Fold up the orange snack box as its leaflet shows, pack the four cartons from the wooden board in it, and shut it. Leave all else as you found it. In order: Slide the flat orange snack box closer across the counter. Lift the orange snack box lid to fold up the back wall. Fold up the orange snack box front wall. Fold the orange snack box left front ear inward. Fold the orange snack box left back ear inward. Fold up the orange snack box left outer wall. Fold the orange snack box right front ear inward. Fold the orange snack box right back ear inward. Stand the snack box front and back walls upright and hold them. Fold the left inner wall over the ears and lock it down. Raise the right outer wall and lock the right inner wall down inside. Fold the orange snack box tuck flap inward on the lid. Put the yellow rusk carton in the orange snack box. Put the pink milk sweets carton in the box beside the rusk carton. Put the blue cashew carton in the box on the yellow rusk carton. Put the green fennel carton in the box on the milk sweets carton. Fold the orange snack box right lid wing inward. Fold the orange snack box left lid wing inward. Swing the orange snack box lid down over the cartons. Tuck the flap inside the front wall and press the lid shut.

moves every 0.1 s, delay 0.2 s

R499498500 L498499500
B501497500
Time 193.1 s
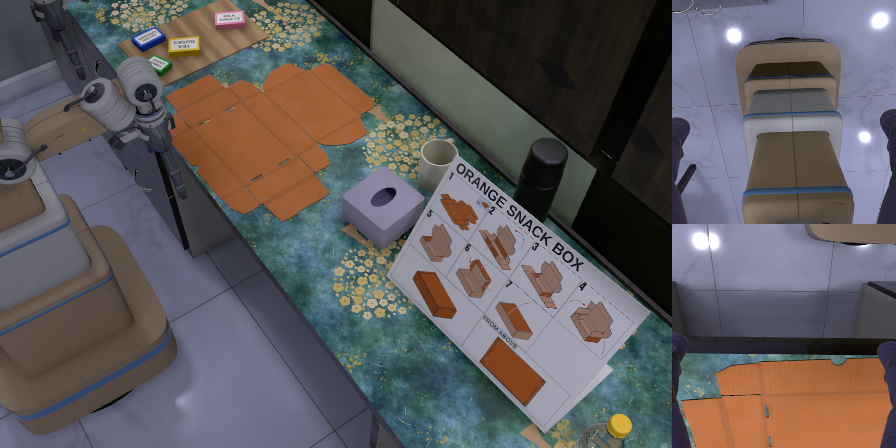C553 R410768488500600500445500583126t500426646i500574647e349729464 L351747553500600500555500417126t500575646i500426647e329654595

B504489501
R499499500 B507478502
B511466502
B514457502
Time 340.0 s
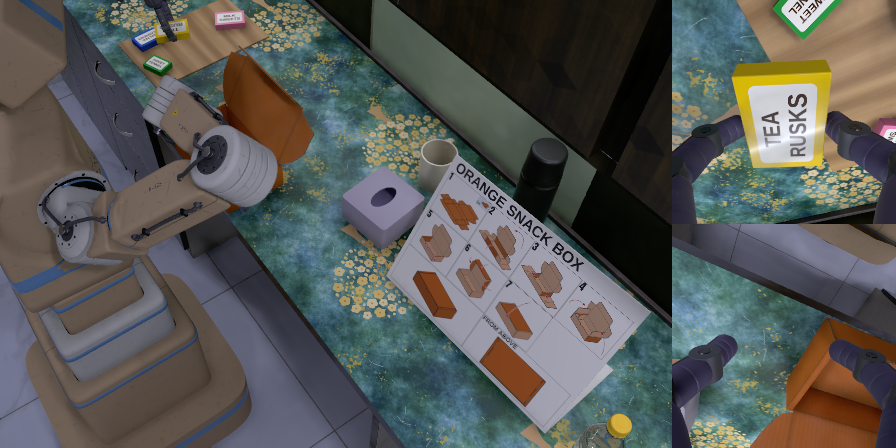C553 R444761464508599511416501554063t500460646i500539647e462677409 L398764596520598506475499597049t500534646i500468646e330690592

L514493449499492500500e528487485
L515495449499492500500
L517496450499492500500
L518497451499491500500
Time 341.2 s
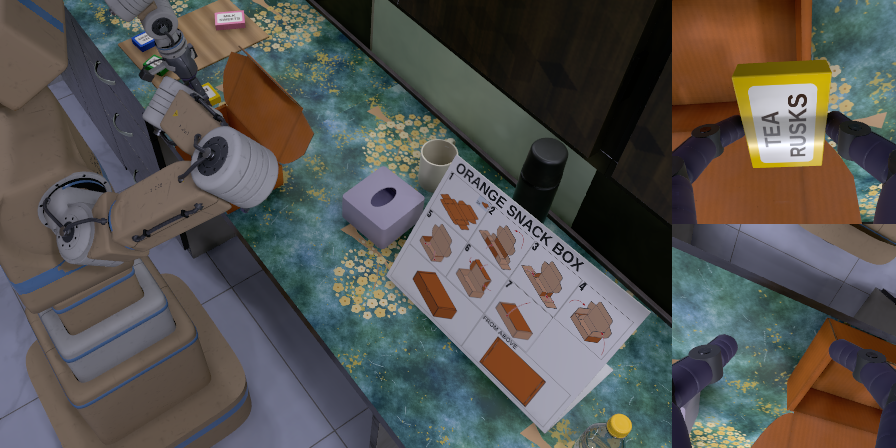C553 R445761464508599511416501554063t500460646i500539647e462677409 L424765533516598512442500581049t500534646i500468646e372678556

L513511478
L506506490
L501501498
hold
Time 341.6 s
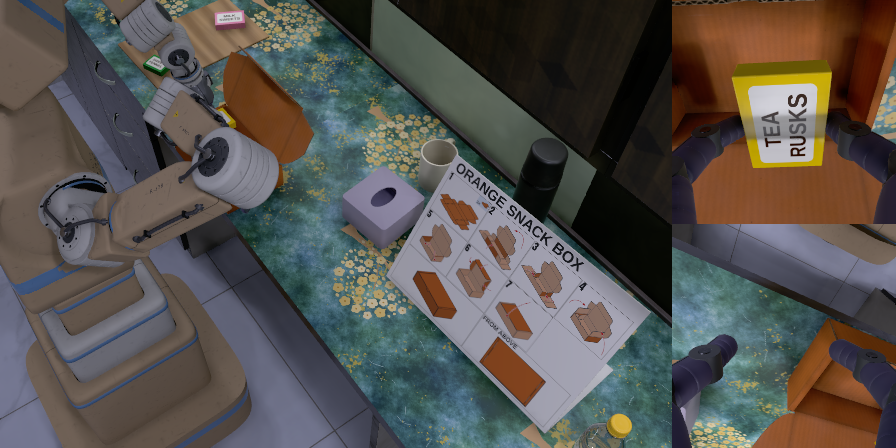C553 R445761464508599511416501554063t500460646i500539647e462677409 L431770522516598513440499580049t500534646i500468646e380683546

hold
hold
hold
L498499501
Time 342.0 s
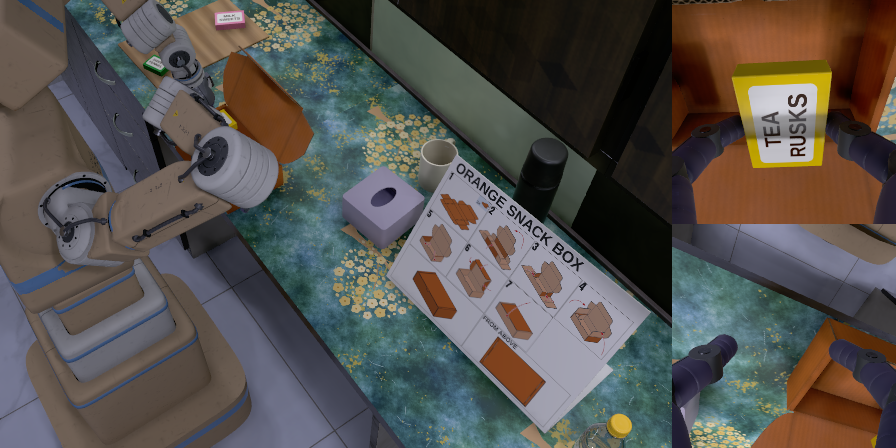C553 R444761464508599511416501554063t500460646i500539647e462677409 L431770522517598513440500580049t500534646i500468646e380683546

L497499502
hold
hold
hold
B500498497
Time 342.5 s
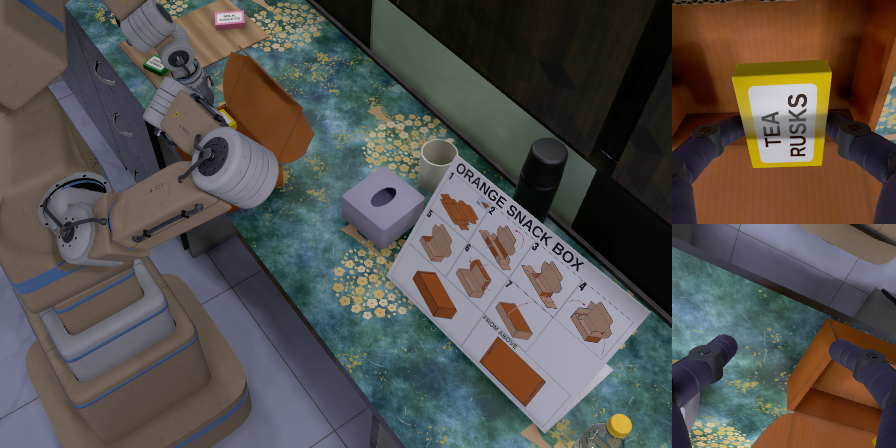C553 R444761464508599511416501554063t500460646i500539647e462677409 L431770523517598513440500580049t500534646i500468646e380683547

B501491486
B503483472
B504480466
B503484473
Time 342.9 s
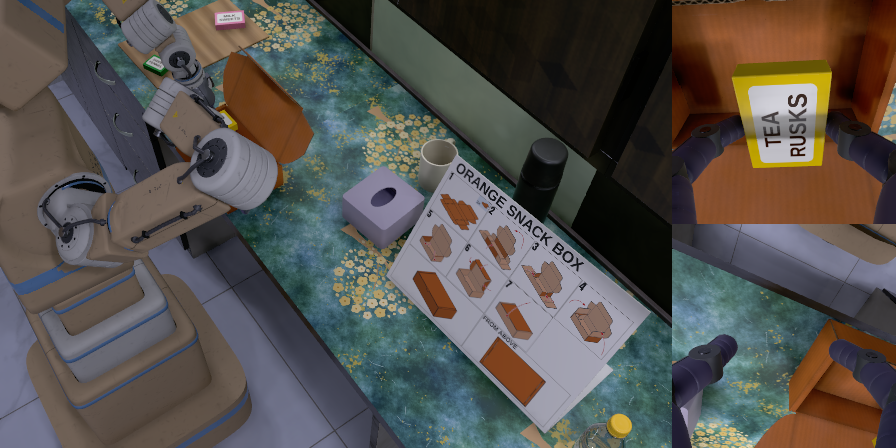C553 R445761462508599511416501555063t500460646i500539647e462677407 L432770521517598512442500581049t500534646i500468646e382683546

hold
hold
hold
hold
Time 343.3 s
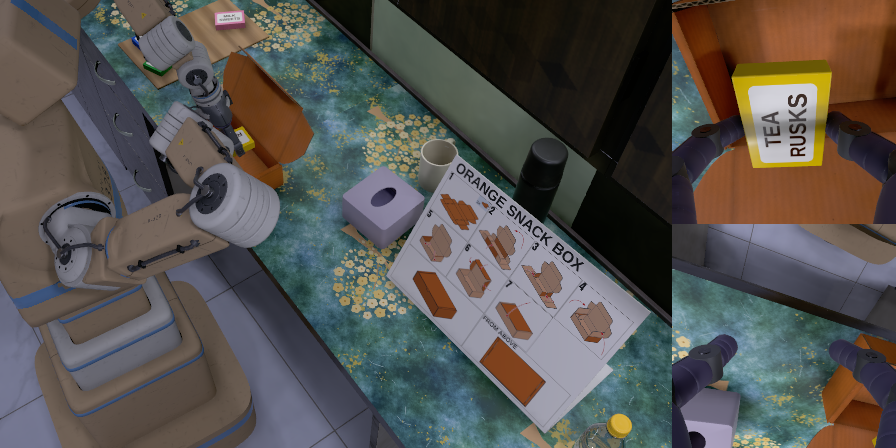C553 R450761450509599511421500561063t500460646i500539647e462677395 L441770510517598512448499585049t500534646i500468646e392683539

hold
hold
hold
hold
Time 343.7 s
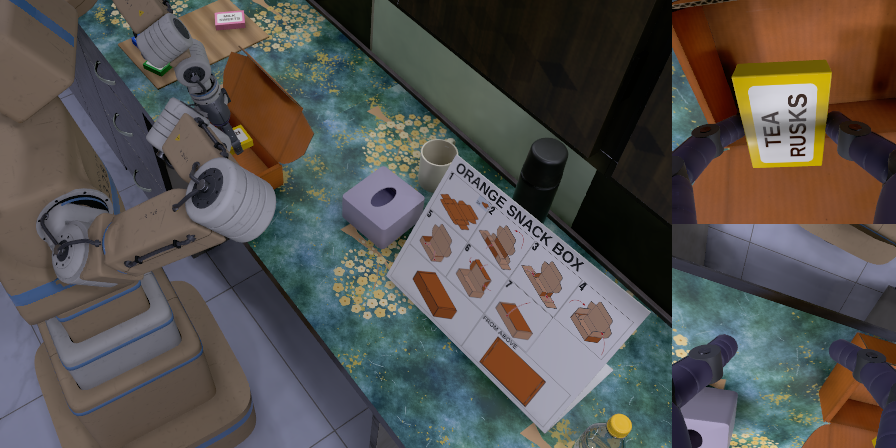C553 R449761451509599511421500561063t500460646i500539647e462677395 L441770511518598511448500585049t500534646i500468646e392683539

hold
hold
L500515500500497500500
L501531501500494500500
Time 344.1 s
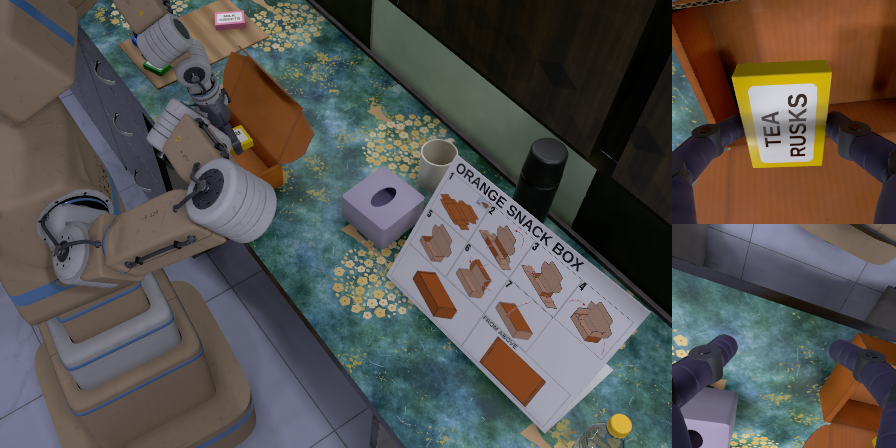C553 R449761451509599511421501561063t500460646i500539647e462677395 L441770511518598511448500585049t500534646i500468646e392683539

L502539501500495500500
L501538501500497499500
L499532500500498499500
L498525500
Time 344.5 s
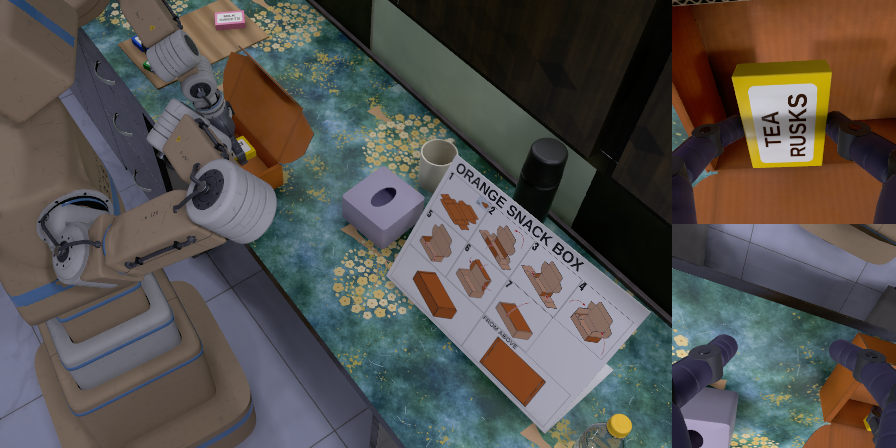C553 R449761451509599511421501561063t500460646i500539647e462677395 L441781511517598512443499582049t500534646i500468646e396690539

L498518500
L499512500
L499507500
L499503500t500494499i500509498
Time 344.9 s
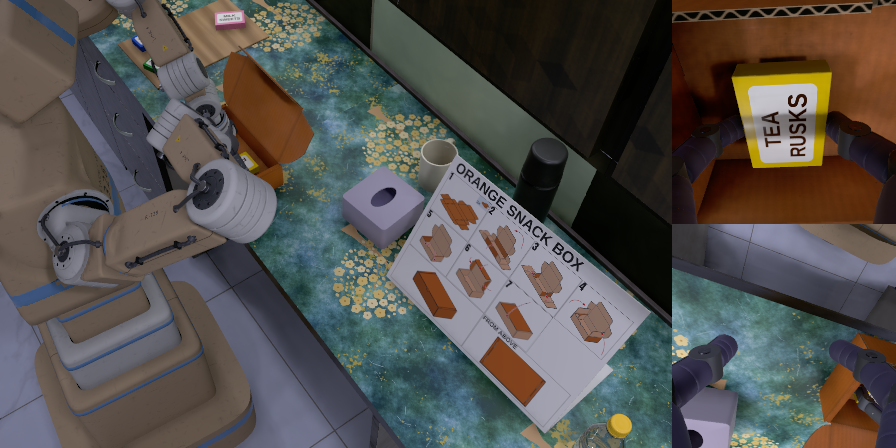C553 R449761451509599511421501561063t500460646i500539647e462677395 L442792511517598513441500581049t500534646i500468646e399698538

Lt500498500i500503500
Lt500501500i500499500
Lt500503500i500497500
Lt500505500i500495500
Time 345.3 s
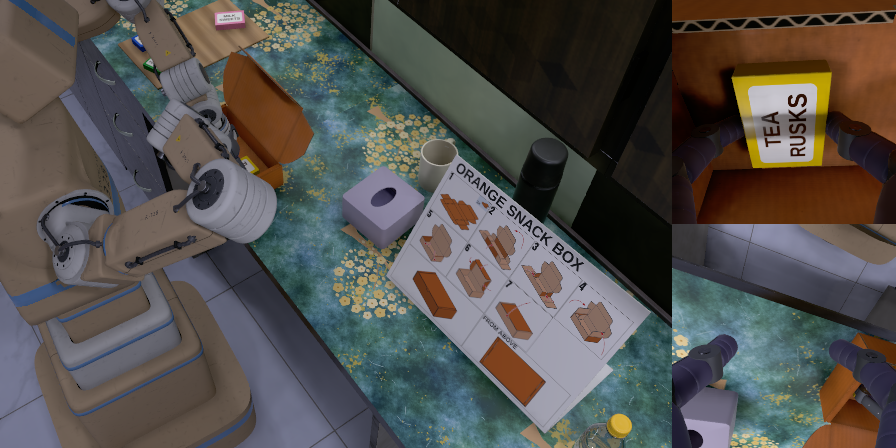C553 R449761451509599511421501561063t500460646i500539647e462677395 L442795511517598513441500581050t500534646i500467646e400700538

Lt500507500i500493500
Lt500504500
Li500497500
L498497500
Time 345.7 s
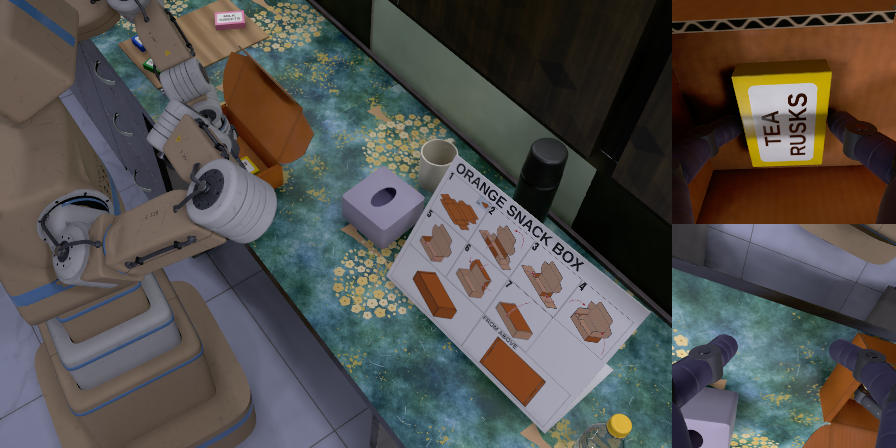C553 R449761451509599511421501561063t500460646i500539647e462677395 L442795511517598513441500581060t500540646i500462647e400700538

L496488499e497490499
L495476498
L493461497500503500500
L490450497500505500500t500506500i500494500
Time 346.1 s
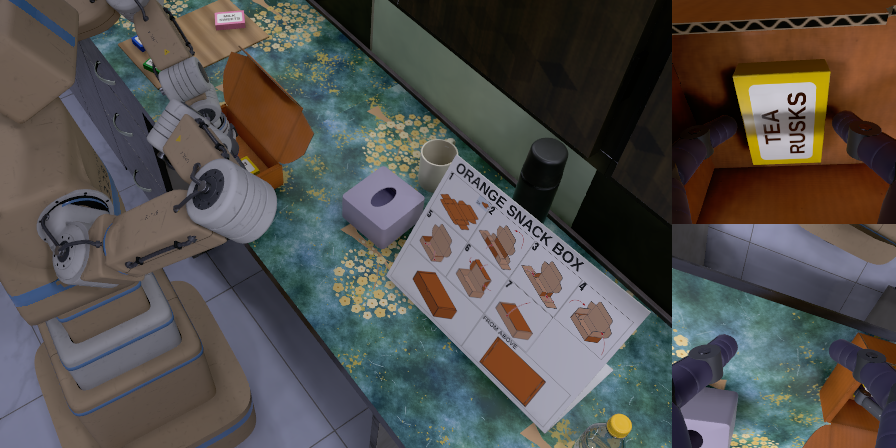C553 R449761451509599511421501561063t500460646i500539647e462677395 L441793511517598513441500581065t500541646i500460647e399698538

L484448503500505500500t500507500i500493500
L479454512500504500500
L474463525500504499500t500502500e473474529
L472473537501504498500e469479538
